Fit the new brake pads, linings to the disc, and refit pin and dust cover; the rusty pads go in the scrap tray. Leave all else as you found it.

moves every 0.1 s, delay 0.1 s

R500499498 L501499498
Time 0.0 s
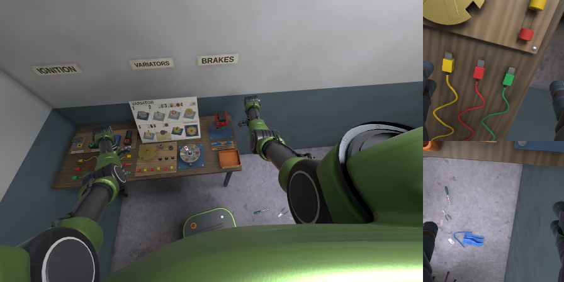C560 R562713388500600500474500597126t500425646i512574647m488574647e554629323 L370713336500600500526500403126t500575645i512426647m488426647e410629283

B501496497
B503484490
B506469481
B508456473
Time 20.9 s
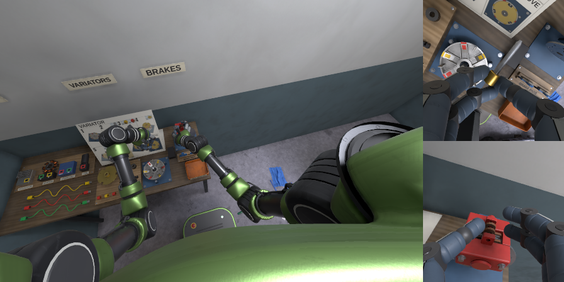C560 R456678378475534591586465537022t500480645i512520646m488520646e542654269 L417676345497599514572493569000t500509645i512487648m488499644e437652250

hold
hold
hold
L501499499
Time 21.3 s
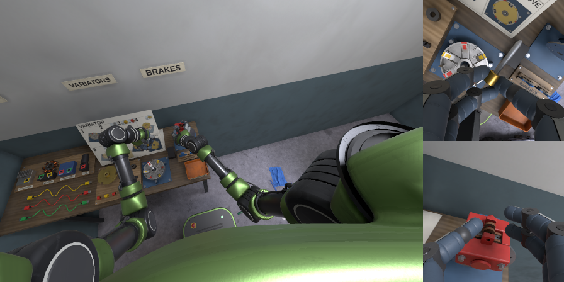C560 R456678378475534591586465537025t500479645i512521647m488521647e542654269 L417677345496599514572493569000t500509645i512487648m488499644e437652250

L502499499
hold
hold
hold
hold
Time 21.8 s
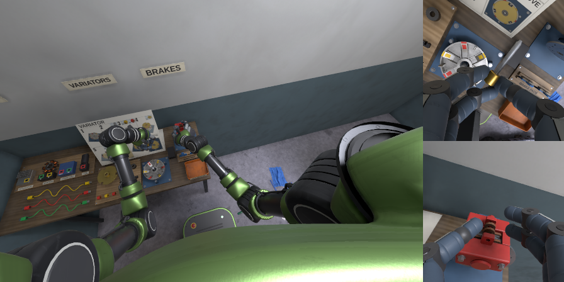C560 R456678378475534591586465537025t500479645i512521647m488521647e542654269 L417676345496599514572493569000t500509645i512487648m488499644e437652250

R499508504502500501500
R498516509504500501500
R497521512505500501500
R498522512505500501500
R499520508504500501500
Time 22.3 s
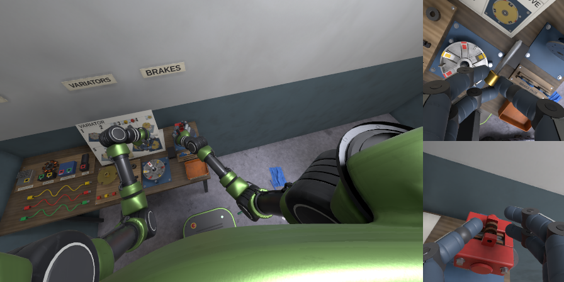C560 R455681381475531592587465536025t500479645i512521647m488521647e541654271 L417676345496599514572493569000t500509645i512487648m488499644e437652250

R500517504t500504500i500496500m500496500
R501511501t500505500i500495500m500495500
R501506499t500505500i500495500m500495500
Rt500505500i500495500m500495500
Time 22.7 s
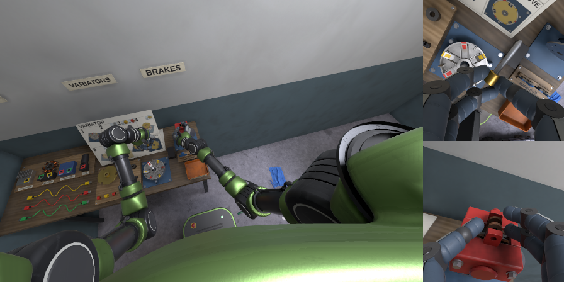C560 R454687383475528593587464535020t500481645i512518647m488518647e540653272 L417677345496599514572493569000t500509645i512487648m488499644e437652250

Rt500505500i500495500m500495500
Rt500501500i500499500m500499500
Rt500503499i500498499m500497499
Rt500506497i500497498m500494497 Lt500492497i500517492
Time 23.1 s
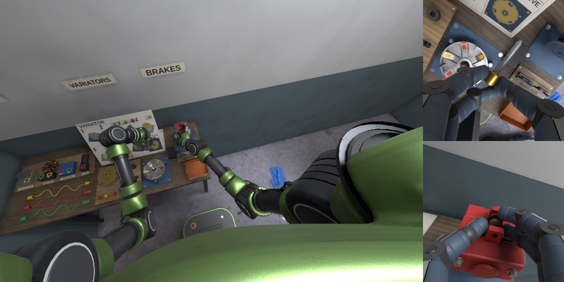C560 R454688383475528593587464534012t500485646i512513647m488516647e540653272 L417677345496599514572493569000t500509645i512487648m488499644e437652250

Rt500507497i500495498m500493497
Rt500508497i500495498m500492497
Rt500507498
Rm500491497
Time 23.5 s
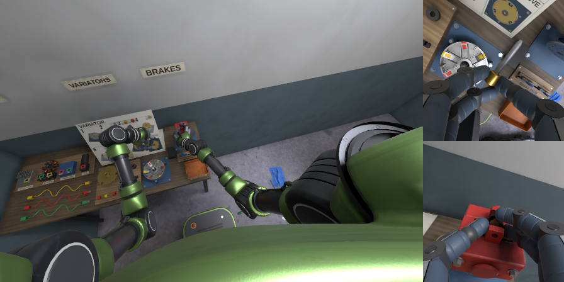C560 R454688383475528593587464535009t500487645i512510645m488515647e540653272 L417677345496599514572493569000t500509645i512488648m488499644e437652250

R502499499
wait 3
R501492499t500504499i500501501m500493498
R501483499
R501471499t500504498
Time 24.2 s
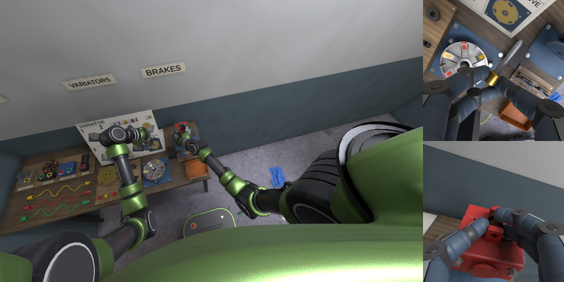C560 R455688383475528593587464535008t500487645i512509645m488515647e540653272 L417677345497599514572493569000t500509645i512488648m488499644e437652250

R501462498
R502457495
R503457489499500500500t500505498i500499499
R508470472496500499500i500498499m500492497
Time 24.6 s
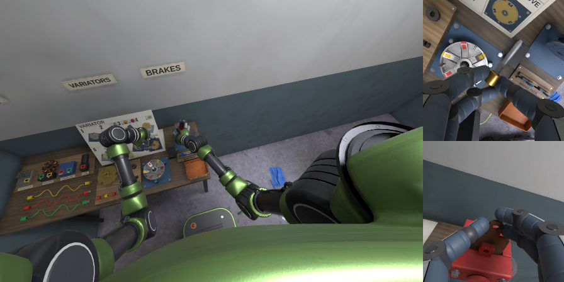C560 R455678382474528593587464535009t500487645i512510646m488515647e541653271 L417676345496599514572493569000t500509645i512488648m488499644e437652250

R513485455493500498500t500506498m500491497
R518500441490500497500i500498499
R521510434489500497500
R522521434488500497500
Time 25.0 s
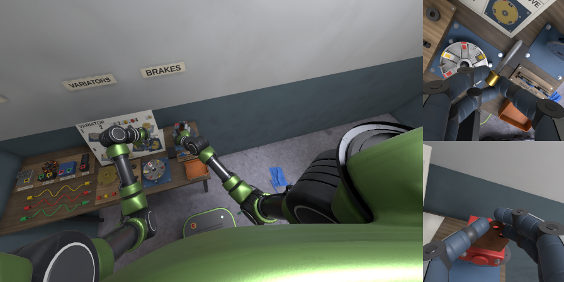C560 R458671371475534591586465537008t500487645i512509645m488515647e546654264 L417677345497599513572493569000t500509645i512488648m488499644e437652250

R523531436488500497500
R522541441487500496500
R522548445487500496500
R522553448487500496500
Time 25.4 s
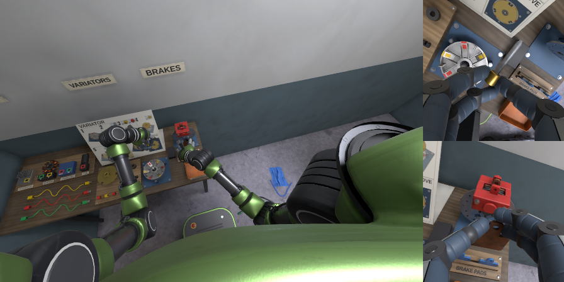C560 R464680351476547585585467542008t500487645i512509645m488515647e557654254 L417676345496599514572493569000t500509645i512488648m488499644e436652251

R522555449488500497500
R522555450488500497500
R521552454489500497500
R518543461490499497500
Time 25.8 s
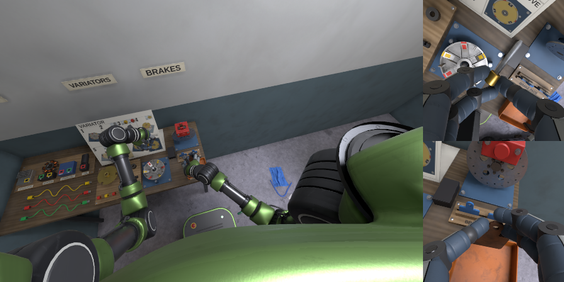C560 R471697335478559578584470546008t500487645i512509644m488515647e567653247 L417677345496599513572493569000t500509645i512488648m488499644e436652250

R514534470492499498500
R508521481
R504511490497500499500
hold
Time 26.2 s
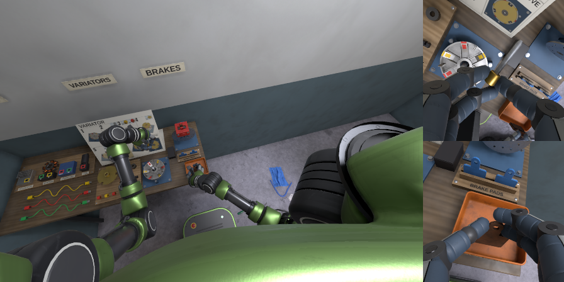C560 R476710324479566572583472549008t500487645i512508644m488515647e572651245 L417676346496599514572493569000t500509645i512488648m488499644e436652251

hold
Rm500490496
hold
R500500499
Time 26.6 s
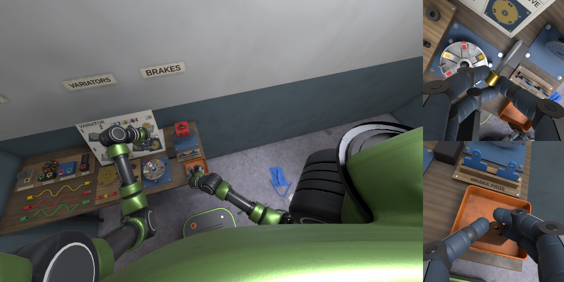C560 R476711323480567571583472549008t500487645i512508644m488515647e572651245 L417677346496599514572493569000t500509645i512488648m488499644e436652251

R500508500
R500517501
R500525503499501500500
R499528506497501500500
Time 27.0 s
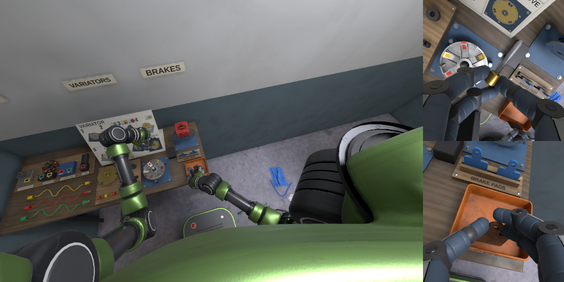C560 R476713324480567571582472549008t500487645i512508644m488515647e571651245 L417676346496599514572493569000t500509645i512488648m488499644e436652251

R497524512490501497500
R495518518482501495500
R493513522476500493500
R493511524472500493500
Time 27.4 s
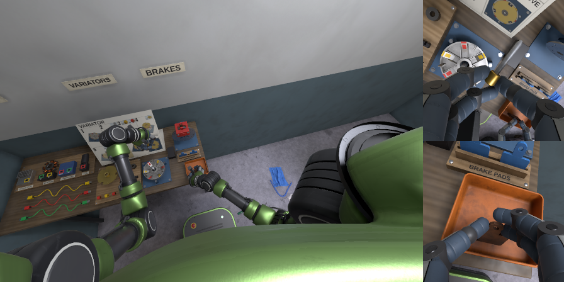C560 R475721327483574565583475550008t500487645i512508644m488515647e565653248 L417676346496599514572493569000t500509645i512488648m488499644e436652251

R494513523470500492500
R495515522470500492500
R496517518471500492500
R497516515473500493500
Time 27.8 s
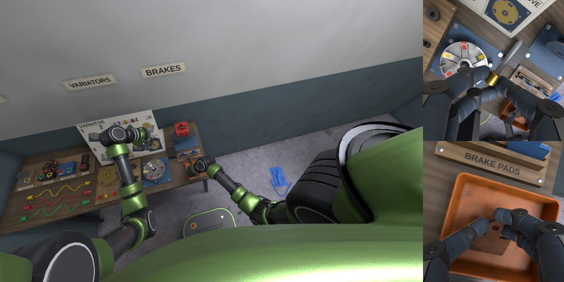C560 R473726334489591540581485557008t500487645i512508644m488515647e551655259 L417677346496599514572493569000t500509645i512488648m488499644e437652250

R498511509481500495500
R499505505489500497500
hold
hold
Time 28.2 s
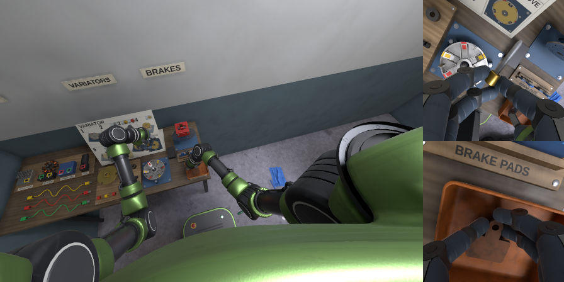C560 R472731337495598517580493560008t500487645i512508644m488515647e541653271 L417677345496599513572493569000t500509645i512488648m488499644e437652250

hold
hold
hold
hold
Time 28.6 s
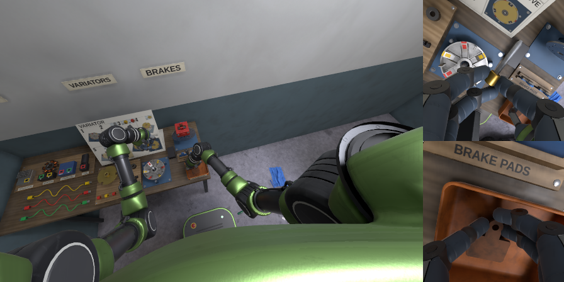C560 R472731337496599516580494560008t500487645i512508644m488515647e540653273 L417676345496599514572493569000t500509645i512488648m488499644e437652250

R500500499
R500500499
hold
hold
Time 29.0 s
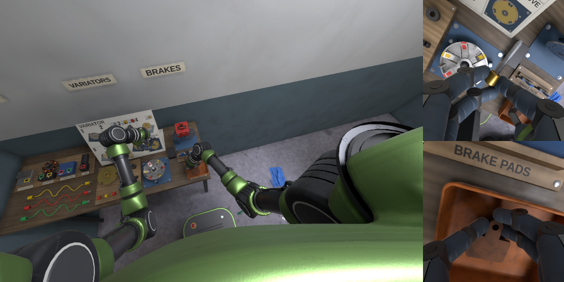C560 R472731337496599516580494560008t500487645i512508644m488515647e540653273 L417677345496599513572493569000t500509645i512488648m488499644e437652250

Rt500504499i500499500m500493498
R501499500t500501500m500498500
R501498500t500499500i500501500m500501500
R501496500t500498500i500503500m500502500
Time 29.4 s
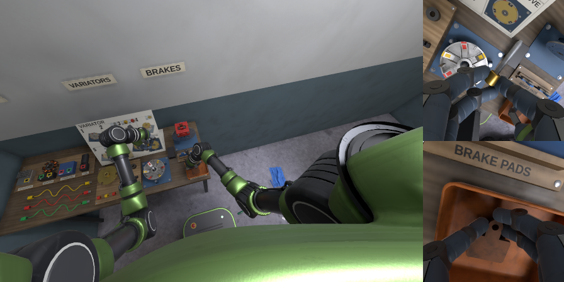C560 R472731337496599516580494560009t500486645i512508645m488515647e540653273 L417677345496599514572493569000t500509645i512488648m488499644e437652250

R501487499t500497500i500504500m500503500
R500476500501500500500t500496499i500505500m500504499
R498462503504500501500t500495500i500508501m500504500
R496452507509500503500i500508502
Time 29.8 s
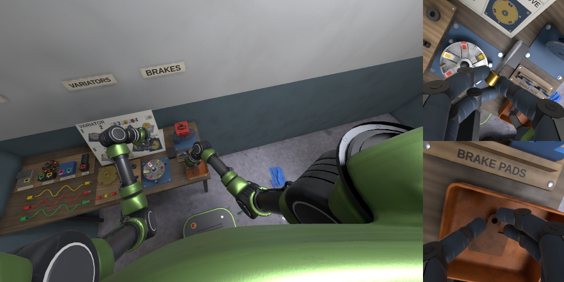C560 R472727337496599516580494560016t500482645i512512644m488519647e541653272 L417677345496599513572493569000t500509645i512488648m488499644e437652250

R492443515517500505500t500497500m500501500
R488437523525500507500t500498500i500504501
R485432529530500508500
R484431532533500509500
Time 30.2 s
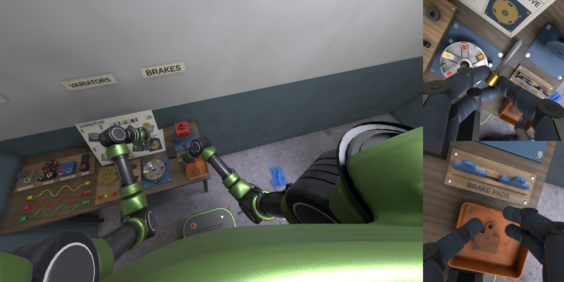C560 R469709343491593534581487558024t500479645i512519646m488520647e544654268 L417677345496599513572493569000t500509645i512488648m488499644e437652250

R483431534535500510500
R482435537536500510500
R482444542535500510500
R482456547534500509500
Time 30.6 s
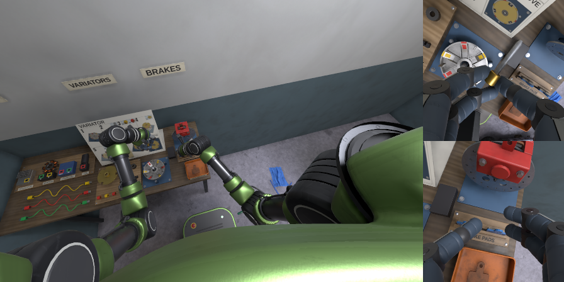C560 R463688355482573566583475551025t500478645i512520646m488520647e546654265 L417676345496599514572493569000t500509645i512488648m488499644e437652250

R483473552533500509500
R483487554530500508500
R486496549526500507500
R490501540520500505500
